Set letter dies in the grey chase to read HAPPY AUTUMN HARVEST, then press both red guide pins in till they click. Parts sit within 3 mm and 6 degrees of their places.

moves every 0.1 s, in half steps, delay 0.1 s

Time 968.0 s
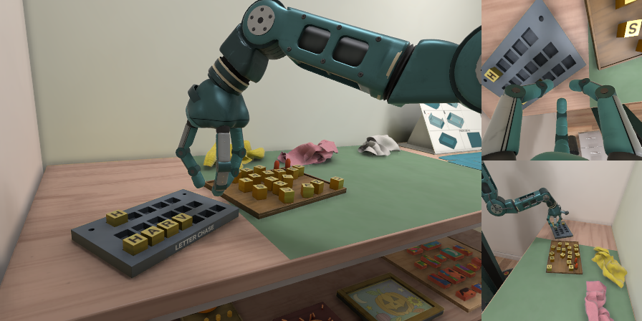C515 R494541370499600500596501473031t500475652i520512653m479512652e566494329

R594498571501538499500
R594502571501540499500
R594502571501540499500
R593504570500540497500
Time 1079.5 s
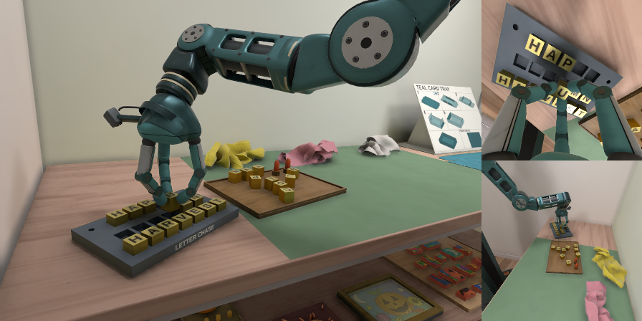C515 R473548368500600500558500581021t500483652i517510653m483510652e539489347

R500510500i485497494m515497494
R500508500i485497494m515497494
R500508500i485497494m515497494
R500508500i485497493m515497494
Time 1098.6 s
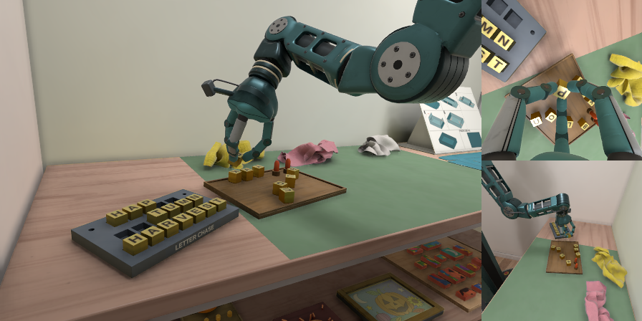C515 R500538405476594526536484592021t500483652i517510653m483510653e556494352

R487498485521468502500i486496494m514495494
R488498487521468502500i486496494m514495494
R486498488523466501500t500504498i486496494m514495494
R486500488521466500500i486496494m515495494
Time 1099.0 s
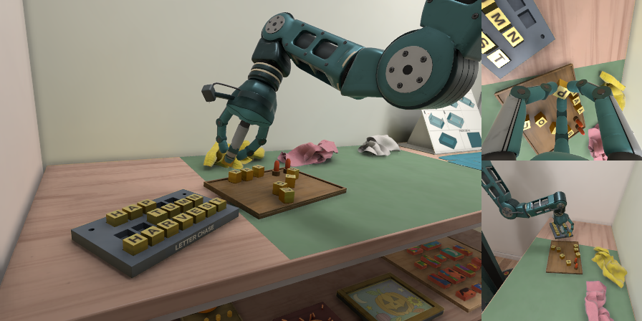C515 R497538402467589533514470594021t500483652i517510652m483510653e557496348

R485500486521468497500i486496494m515495494
R485498486521468497500i485496494m515495493
R484498485521468497500i485496494m515495493
R485500486523466496500i485496494m515495493
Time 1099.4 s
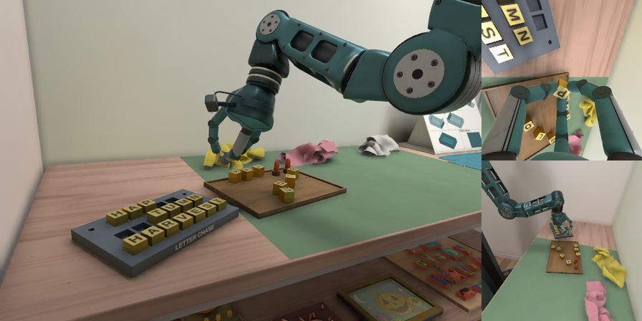C515 R493538400460583538492455589021t500483651i517510652m483510653e557497345

R485500486522466494500i485496494m515495494
R485500486520468493500i485497493m515495493
R484498485520468490500i485497493m515495493
R484500485519468488500i485497493m515495493
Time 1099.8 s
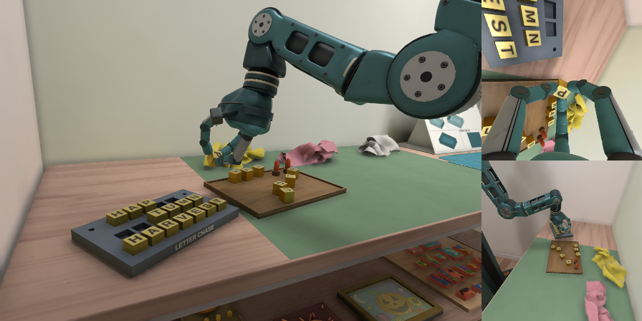C515 R490537397454579540469443577021t500483651i517510653m483510653e557497342

R484500485519466488500i485497494m515495493
R484500485518466487500i485497494m515495493
R485500486518468487500i485497494m515495493
R484500488518468487500i485497494m515495493
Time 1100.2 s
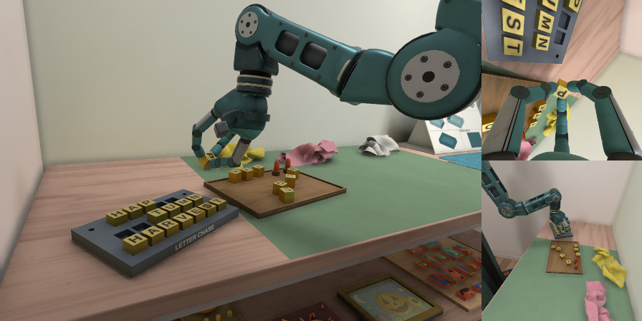C515 R487537394451578539448438558021t500483651i517510653m483510653e555497340

R482500486518468487500i485497494m515495493
R482498486516468485500i485497494m515495493
R482498486515468484500t500503499i485497494m515495493
R484500488515466484500i485497494m515496493
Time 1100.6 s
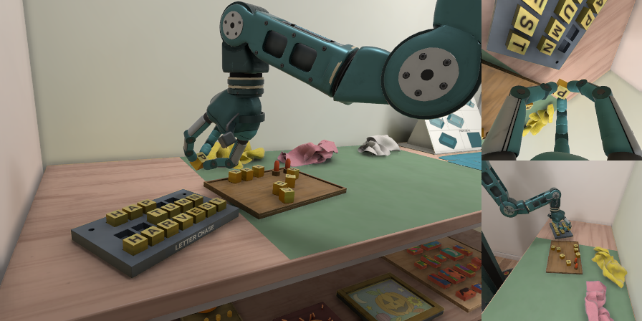C515 R483538391450578537431438536021t500483651i517510653m483510653e552497339

R485502486514466482500i485497494m515496493
R485502486514468482500i485497493m515496493
R482500486514468482500i485497493m515496493
R482500486511468479500i485497494m515496494
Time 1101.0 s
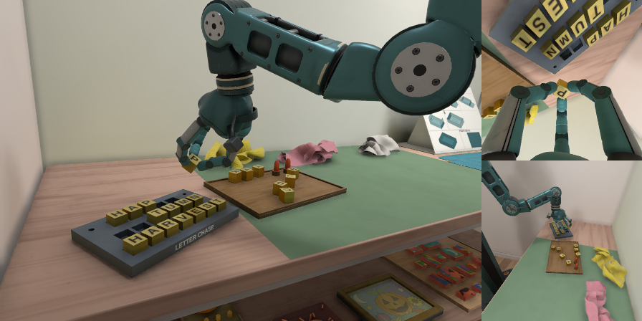C515 R480538388451581533417445512021t500483652i517510653m483510652e549496339

R484500488508468479500i485497494m515496493
R485500489507468478500i485497494m515496493
R485500489504468478500i485497494m515496493
R484502488503468476500i485497494m515496494
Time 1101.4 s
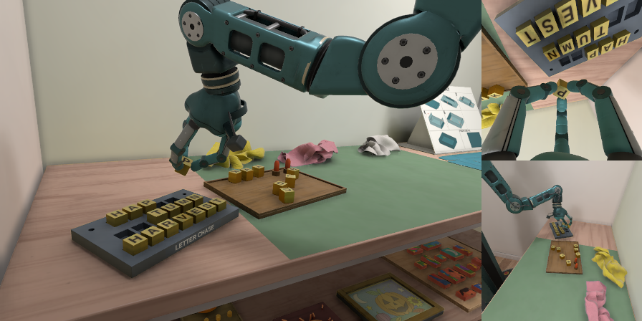C515 R477538386456586528410458488021t500483652i517510653m483510652e544494339

R485502489503470476500i485497494m515496494
R485502489500470476500i485497494m515496494
R485502489500470476500i485497494m516496493
R483502491498468477500i485497494m516496493
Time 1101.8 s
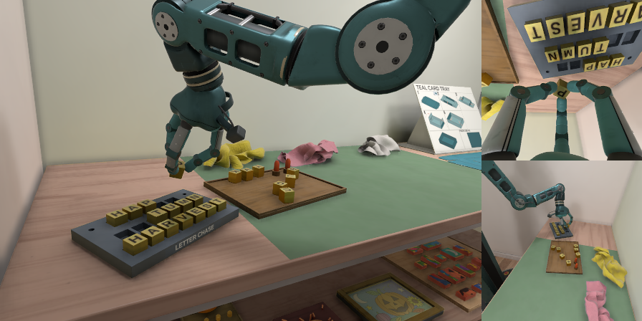C515 R474539383466592520409474467021t500483652i517510653m483510653e537491340

R483504491498466477500i485497494m516496493
R486504491497468479500i485497494m516496493
R488506489497468479500i485497494m516496493
R486506491497468479500i485497494m516496493
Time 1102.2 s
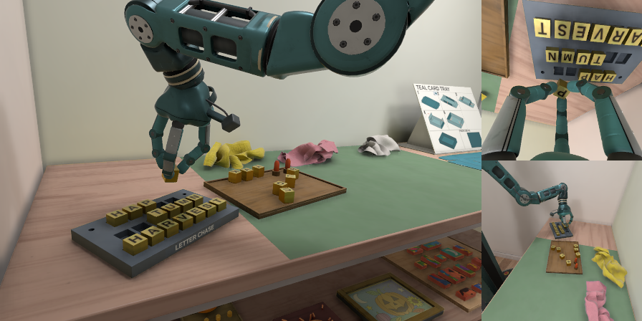C515 R471540381478597512416488447021t500483652i517510653m483510653e530486341

R485506492494468478500i485497494m516496493
R485508492493468480500i485497494m516496493
R488510492492468483500i485497494m516496493
R490512492495472486500i485497494m516496493
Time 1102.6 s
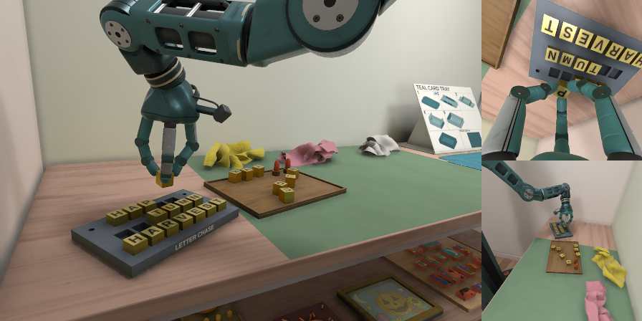C515 R468542379492600505429497429021t500483652i517510653m483510653e523481342

R495512494496478490500i485497494m516496493
R496514496497486494500i485497494m516496493
R499514499497492497500i485497494m516496493
R497510500i485497494m516496493
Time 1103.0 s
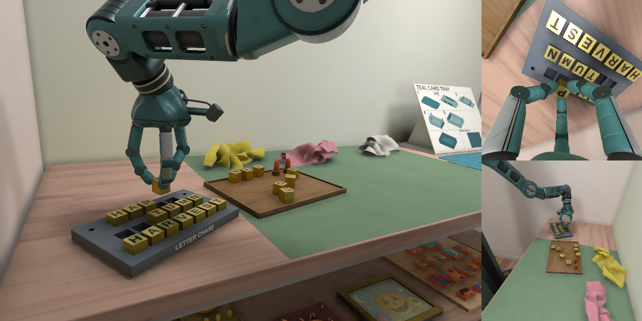C515 R467545378500600501442500419021t500483652i517510653m483510653e519477342

R499504501i485497494m516496493
R500502500i485497494m516496493
Ri485497494m516496493
Ri485497494m516496493
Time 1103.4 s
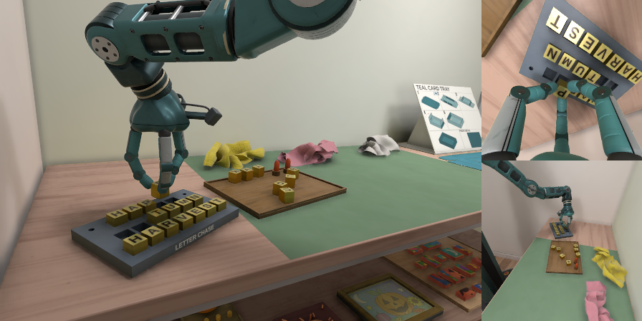C515 R467546378500600500443500418021t500483652i517510653m483510653e518476342

Ri485497494m516496493
Ri485497494m516496493
R500504500i485497494m516496493
R501510499i485497494m516496493
R501514499i485497494m516496493
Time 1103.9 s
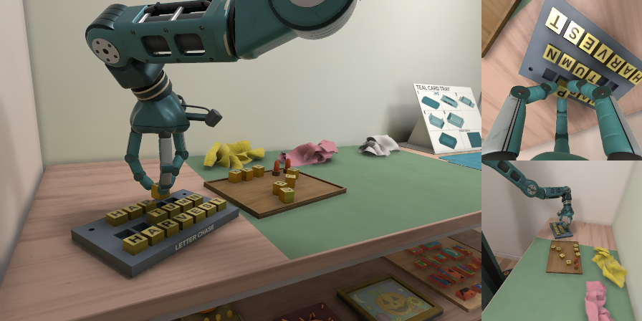C515 R467547378500600500443500418021t500483652i517510653m483510653e518476342

R501516499i485497494m516496493
R500512500i485497494m516496493
R500510500i485497494m516496493
R500508500i485497494m516496493
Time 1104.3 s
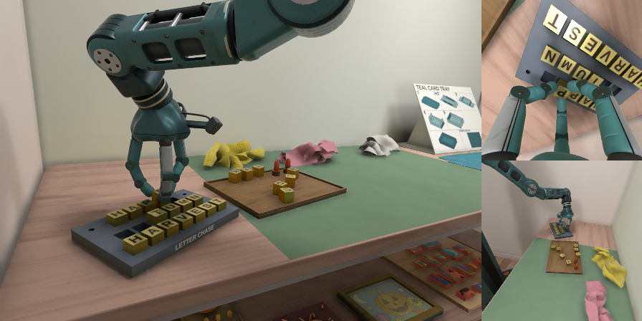C515 R467550377500600500443500418021t500483652i517510653m483510653e517476342

R500508500i485497494m516496493
R500510500i485497494m516496493
R500514500i486497494m516496493
R501516499i486497495m516496493
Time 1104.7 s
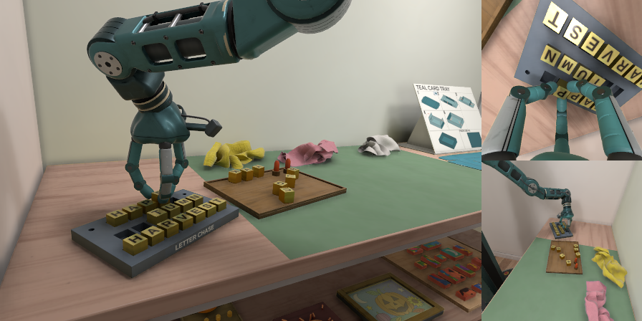C515 R467551378500600500443500418021t500483652i516509652m482510653e517475343

R501514499i486497495m516496493
R503512497i487498495m517496493
Ri487498495m517496493
Ri487498496m517495493
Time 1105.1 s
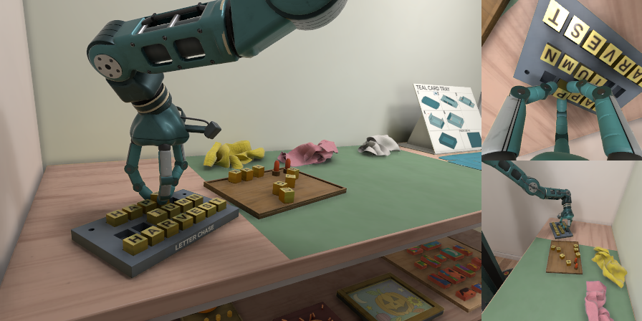C515 R466552378499600500443500418021t500483652i516509652m482511653e516474343

Ri487498496m517495493
Ri487498496m517495493
R503502497i487498496m517495493
R503492497i487498496m517495493
R503488497i487497495m517495493
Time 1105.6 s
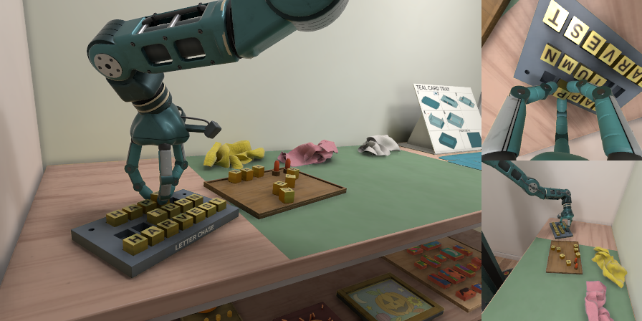C515 R466551378500600500443500418021t500483652i516509652m482510653e516474343

R501488499i486497494m516496492
R500490500i485497494m516496493
Ri485497494m516496493
Ri485497494m516496493
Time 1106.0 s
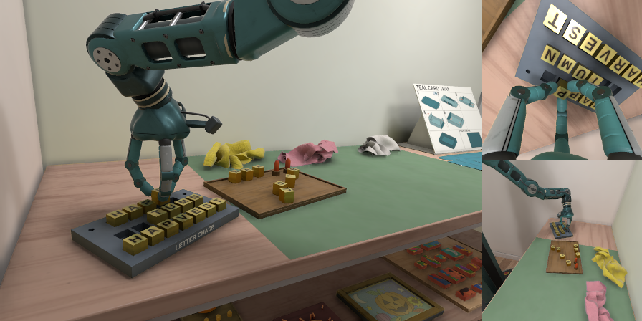C515 R467550377500600500443500418021t500483652i517510653m483510652e517476342

Ri485497494m516496493
Ri485497494m516496493
Ri485497494m516496493
Ri485497494m516496493
Ri485497494m516496494
Ri485497494m516496494
R500502500503500503500i485497494m516496493
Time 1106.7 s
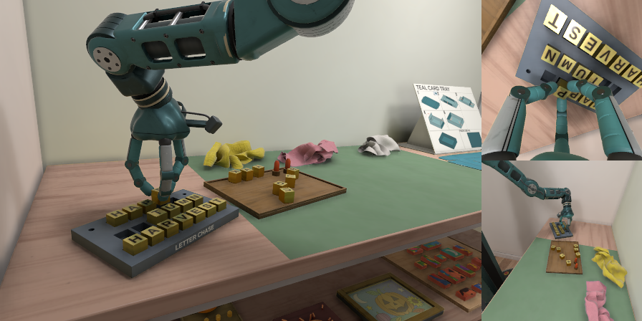C515 R467550377500600500443500418021t500483652i517510653m483510653e517476342

R501502501505498506500i485497494m516496493
R503504500507498507500i485497494m516496493
R501502499505498506500i485497494m516496493
R501504499i485497494m516496493
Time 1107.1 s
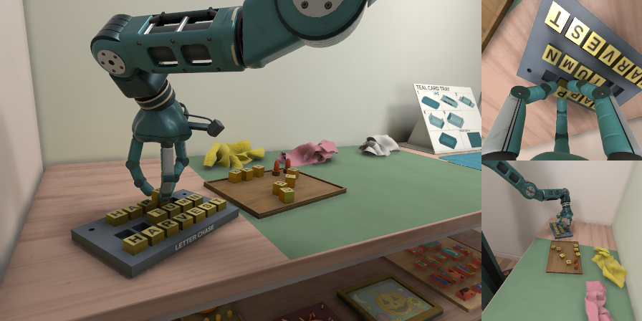C515 R467550378496600503444501417021t500483652i517510653m483510653e520479341

R500504500i485497494m516496493
R500506500i485497494m516496493
R500508500i485497494m516496493
R500510500i485497494m516496493
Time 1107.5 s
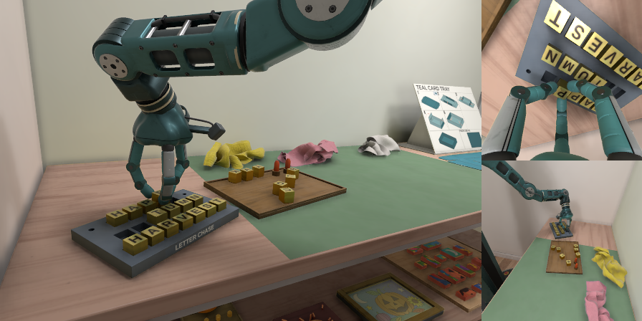C515 R467551378495600504444501417021t500483652i517510653m483510653e521480341

R501510499i485497494m516496493
R500508500i485497494m516496493
R500506500i485497494m516496493
Ri485497494m516496493
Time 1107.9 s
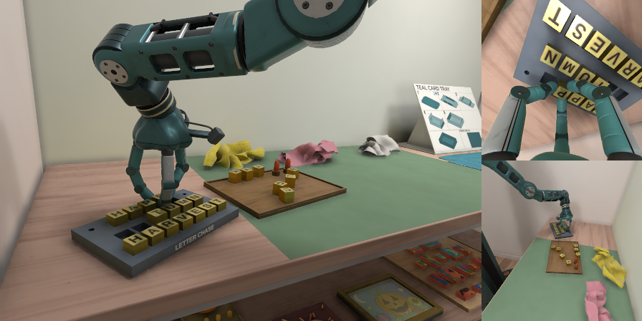C515 R467553378495600504444501417021t500483652i517510653m483510653e520479341

Ri485497494m516496493
Ri485497494m516496493
Ri485497494m516496493
R501504499t500502499i489497495m512497495
Rt500501500i496499499m504499499
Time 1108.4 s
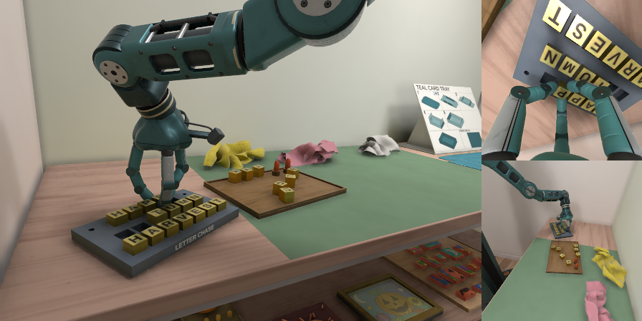C515 R467553378495600504444501417021t500483652i516510653m483510653e520478341

Rt500499500i501500500m499500500
Ri502501500
Rt500498500i502501500m499500499
R501502499t500497500i503502500m499501499
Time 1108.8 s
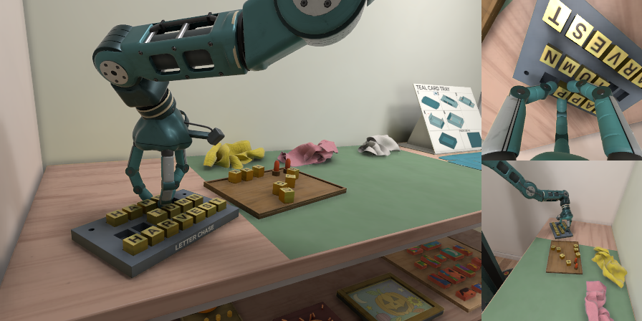C515 R467553378495600504444501417023t500482652i517510653m480511654e520478341

Rt500497500i504502500
Ri505503501m499501500
R501498499i506503502
R501484499i507504502
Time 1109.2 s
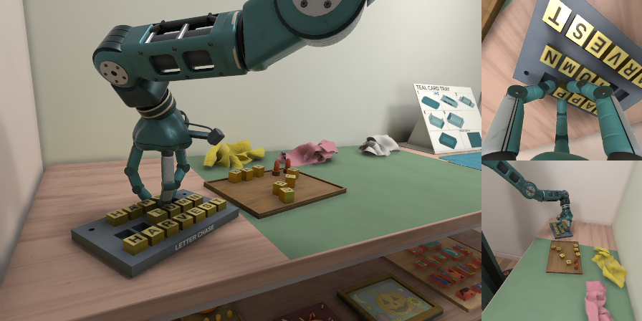C515 R467553378495600504444501417027t500479652i517510651m479512653e520478341

R506466503t500499500i508504502
R519450524500496500500
R537446547499494499500t500498501i500500499
R559458571499490499500t500498500i498499499
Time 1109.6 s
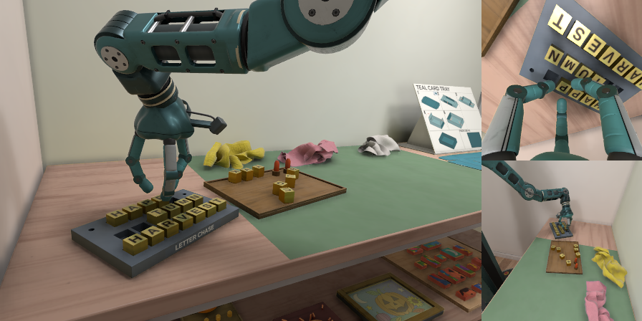C515 R468547379495600504445501417033t500478652i524514654m478512653e523481341

R569474586499488499500
R575488592500488497500i498499500
R575494592500488497500
R575498592500488497500
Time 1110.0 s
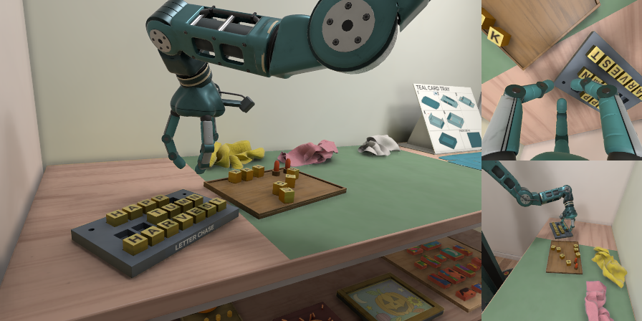C515 R481541395496600502451500413033t500476652i522513653m478512653e533486347

R575500592499488496500t500499501
R572502591500488497500
R572504591500488497500
R572510589499488499500
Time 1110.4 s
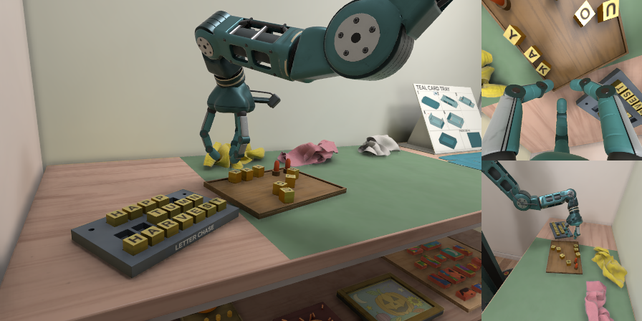C515 R497541414498600501459500409033t500475653i521512653m478512653e540487354

R568514584499490499500
R557522569501492499500
R543526550501492499500
R524526530
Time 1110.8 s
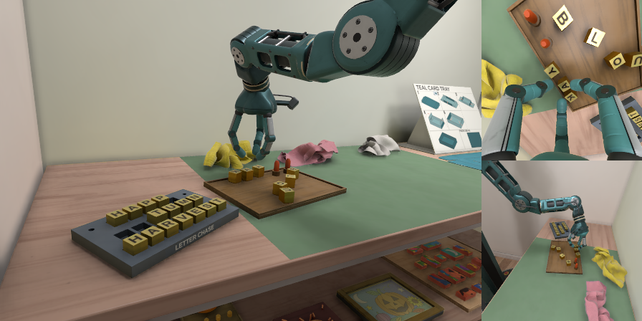C515 R511544431499600500466500406033t500475653i521512653m478512653e545486363

R511520515
R503514503
R500508500
hold
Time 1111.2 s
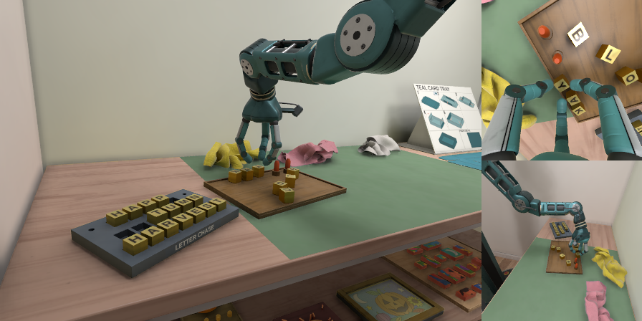C515 R514548436500600500468500405033t500475653i521512653m478512653e546485365

hold
hold
R500506500
R501514499
R503518500
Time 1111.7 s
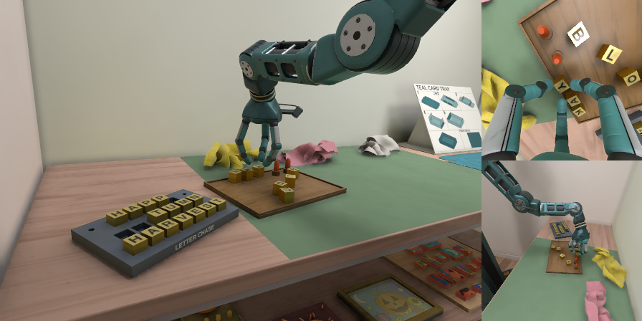C515 R514549436500600500468500405033t500475653i521512653m478512653e546485365

R500518500
R499514501
R499510501
hold
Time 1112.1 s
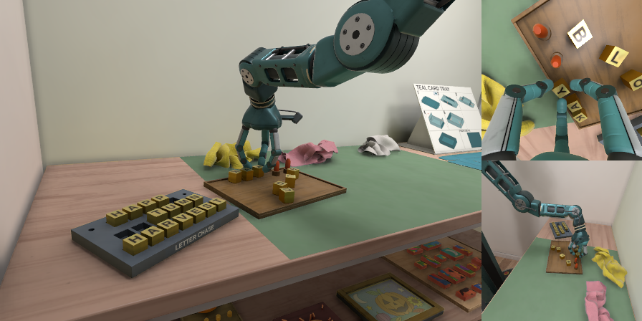C515 R514553436500600500468500405033t500475653i521512653m478512653e546484365

R500502500
hold
Rt500506500i495497500m505497500
hold
Rt500506500i495497500m505497500
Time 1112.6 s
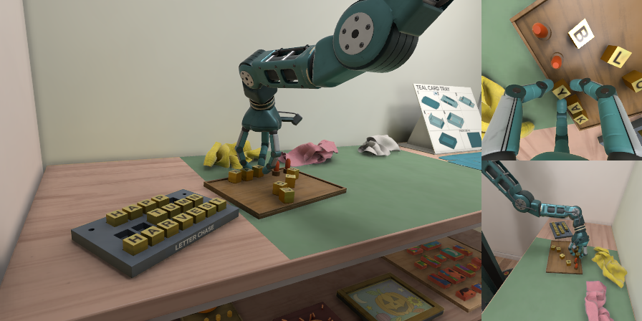C515 R514553436500600500468500405031t500476653i521512653m479512653e546484366

Rt500501499i495497499m501499499
R501500499499500499500i495497500
Rt500505498i497498498m506497497
Rt500509497i494497497m510494496
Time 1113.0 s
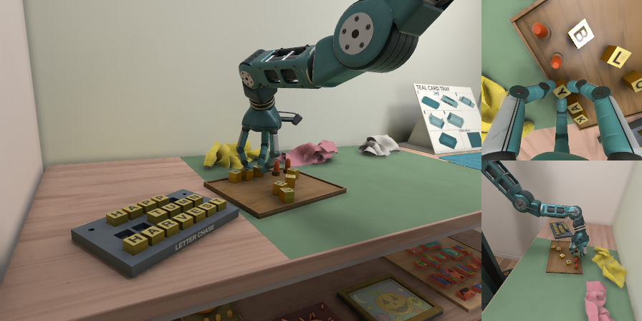C515 R514553435500600500468500405024t500479653i516509653m481511653e546484366

Rt500510497i494497496m511493496
Rm510494496
Rt500508497m510494496
hold
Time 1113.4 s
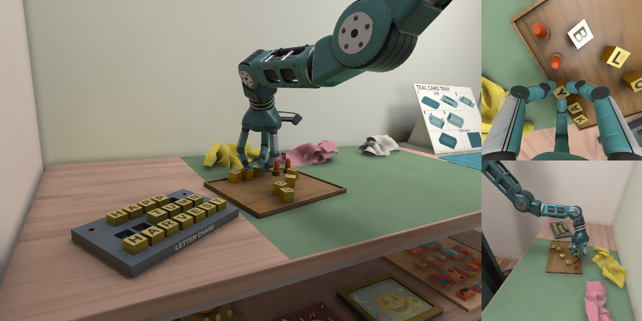C515 R514553435500600500468500405021t500481653i514508652m482510653e546484366

Rm510493496
hold
R500492500m509493496
R500476500m509493495
R506458500m509493495
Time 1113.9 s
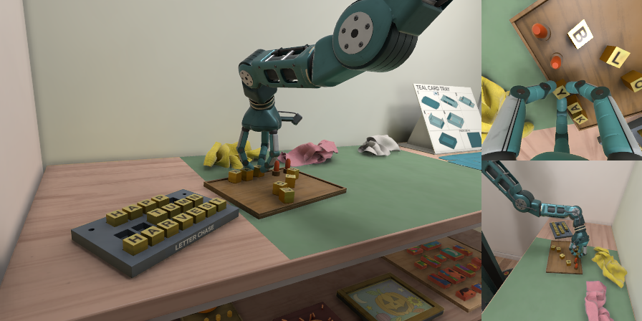C515 R514553435500600500468500405021t500481653i514508652m482510653e546484366

R518448500m509493495
R547454501500502500500t500509496m510492495
R581474500500504500500i493496497m511492494
R603492501500506500500t500510496i492495496m512491494
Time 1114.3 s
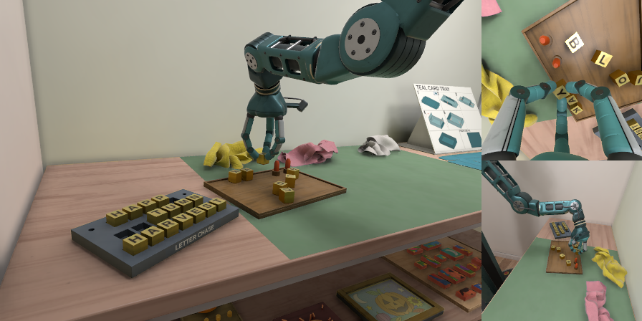C515 R518544436500600500468500405021t500481653i514508652m482510653e549486364

R612500501500506500500m512490494
R610500503500506500500m512490494
R609500501500506500500t500511495m512490493
R609500501m512490493
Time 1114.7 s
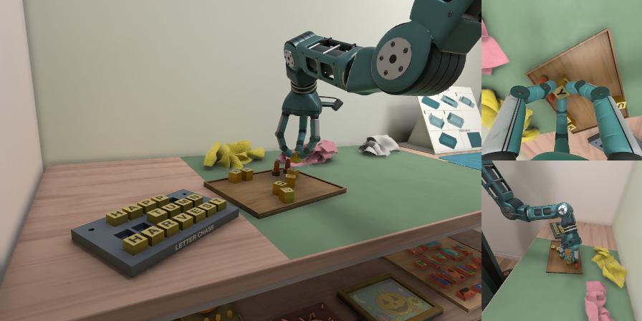C515 R541543436500600500464500407020t500481653i514508652m482510653e560492359

R609500501500504500500m512490493
R609500501501506499500m511490494
R609500501501506499500m511490494
R599508502500506500500m511490493
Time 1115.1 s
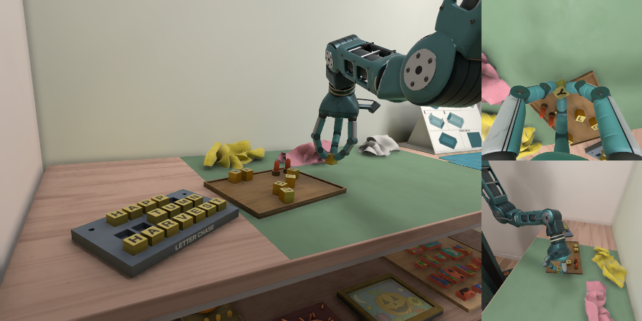C515 R563543436500600500460500408020t500481653i514508652m483510653e569495356

R579524501m511490493
R551540500499502499500i493495496m511490493
R523550498m511490493
R504544499m511490494
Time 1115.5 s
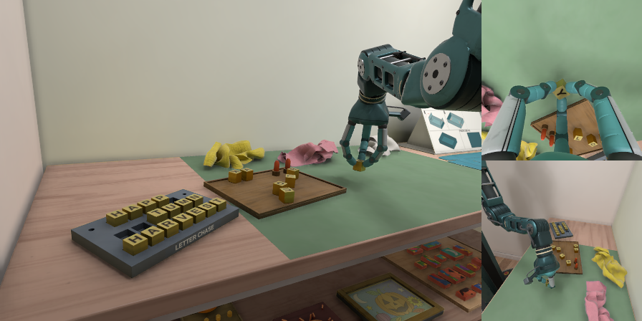C515 R580548436499600500458500409020t500481653i514508652m482510653e575496355

R499532499501500499500m511490494
R499516501m511489494
R500508500i493496497m511489494
Rm511489494
